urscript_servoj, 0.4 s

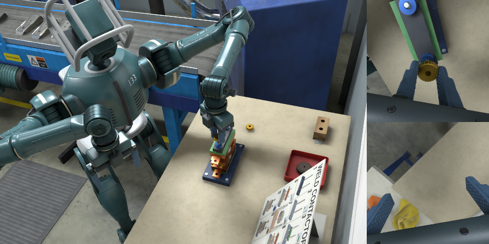R joints 127 42 -99 107 -59 97 -115, 385 -158 277, 0 0 -100, 0 100 0, 110. L joints 131 45 -119 114 -64 80 149, 398 188 189, 0 0 -100, 100 -1 0, 28. Torso joints 367. Base. Camera 1063 -327 1076, -62 37 -69, 59 80 -11
servoj([2.2173, 0.7279, -1.7252, 1.8744, -1.0295, 1.6972, -1.9985]) # right
rq_move(0) # right
servoj([2.2858, 0.7875, -2.0853, 1.9929, -1.1156, 1.4045, 2.5950]) # left
rq_move(190) # left
set_torso([0.367])
set_base([0.000, 0.000, 0.0000])

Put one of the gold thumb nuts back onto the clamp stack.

servoj([2.2640, 0.7874, -2.1039, 2.0085, -1.1439, 1.3726, 2.6472]) # left
rq_move(254) # left
set_base([0.000, 0.000, 0.0001])
